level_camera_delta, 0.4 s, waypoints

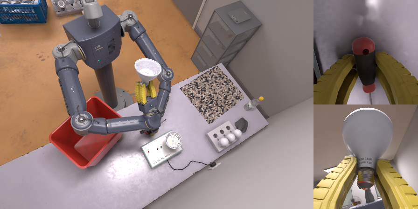R 41 782 450, -22 -77 60, 70 31 65, 30. L 145 1467 389, 0 100 0, -61 0 79, 28. Camera 1473, 12 91 39, 99 -13 0

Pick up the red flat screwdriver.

R500500500500500500491 L499493501500500500472
